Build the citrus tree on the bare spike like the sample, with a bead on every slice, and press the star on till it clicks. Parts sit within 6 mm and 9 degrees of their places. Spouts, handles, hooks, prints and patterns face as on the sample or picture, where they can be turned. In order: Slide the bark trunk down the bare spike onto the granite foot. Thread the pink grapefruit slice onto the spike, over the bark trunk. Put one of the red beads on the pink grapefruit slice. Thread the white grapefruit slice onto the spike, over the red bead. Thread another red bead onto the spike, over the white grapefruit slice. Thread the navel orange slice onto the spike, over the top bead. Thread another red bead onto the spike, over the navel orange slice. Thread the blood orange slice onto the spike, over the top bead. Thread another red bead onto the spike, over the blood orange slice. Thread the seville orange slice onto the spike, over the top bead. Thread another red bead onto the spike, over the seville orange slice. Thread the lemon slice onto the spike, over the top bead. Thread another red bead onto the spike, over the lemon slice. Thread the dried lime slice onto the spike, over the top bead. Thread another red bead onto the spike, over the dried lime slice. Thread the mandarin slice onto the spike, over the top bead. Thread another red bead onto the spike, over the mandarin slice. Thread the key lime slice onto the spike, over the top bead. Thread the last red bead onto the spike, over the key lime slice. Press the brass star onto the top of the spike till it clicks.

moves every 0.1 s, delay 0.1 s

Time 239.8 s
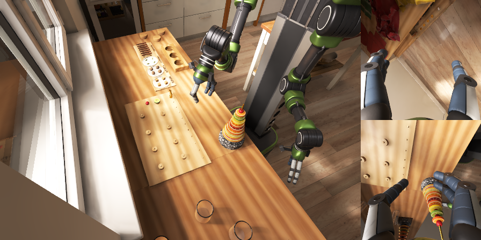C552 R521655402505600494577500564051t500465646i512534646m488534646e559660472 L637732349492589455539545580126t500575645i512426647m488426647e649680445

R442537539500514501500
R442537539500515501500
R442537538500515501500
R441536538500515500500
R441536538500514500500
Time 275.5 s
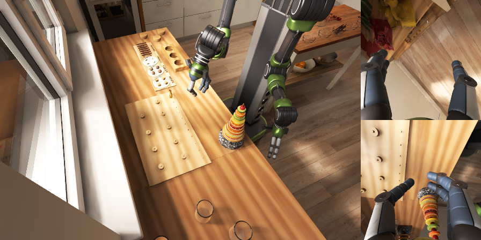C552 R520659414507600499578495562025t500478646i512520646m488520646e553652490 L623732380492589455540545580126t500575645i512426647m488426647e635680476

R449534549503513500500
R449534549503513500500
R451533547503513500500
R454530544502512500500
R460526539502510500500
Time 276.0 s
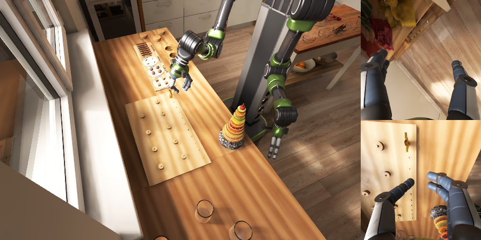C552 R501672432507600502588493548025t500478646i512520646m488520646e547660503 L623732380492589455540545580126t500575645i512426647m488426647e635680476

R467522533502509500500
R474517526502507500500
R482512519501505500500
R489507512
hold
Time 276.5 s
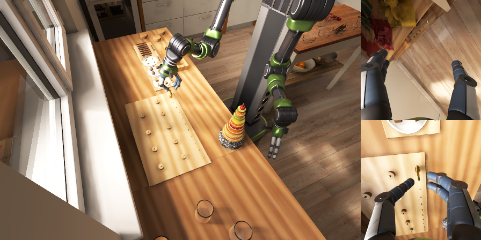C552 R489680442508600503592491538025t500478646i512520646m488520646e543663510 L623732380492589455540545580126t500575645i512426647m488426647e635680476

hold
hold
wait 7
R501511500t500505500i500495500m500496500
R502522499500499500500
R502527500t500505500m500496500
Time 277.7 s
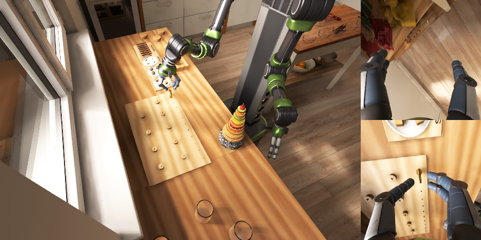C552 R488681443508600503592491538022t500480646i512519646m488519646e544664511 L623732380492589455540545580126t500575645i512426647m488426647e635680476

R502524501t500505500i500495500m500496500
R501515501t500505500i500495500m500496500
Rt500505500m500496500
Rt500505500i500495500m500496500
Rt500505500i500495500m500496500
